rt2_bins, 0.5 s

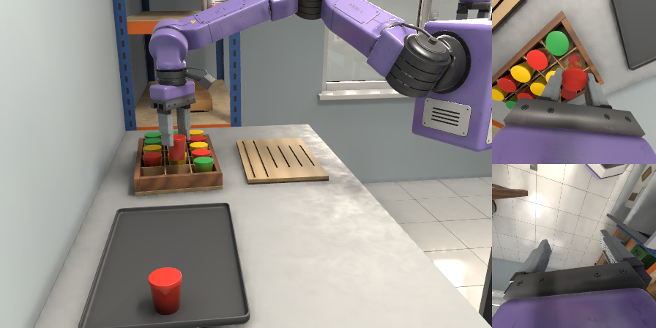R 383 -398 301, 0 0 -100, 0 100 0, 94. L 411 613 121, -1 0 -100, -39 92 0, 44. Base. Camera -525 1014 425, 79 -50 -35, -53 -85 -1

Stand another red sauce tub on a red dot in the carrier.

0 128 128 128 128 128 128 0 127 128 87 127 127 130 142 128 128 128
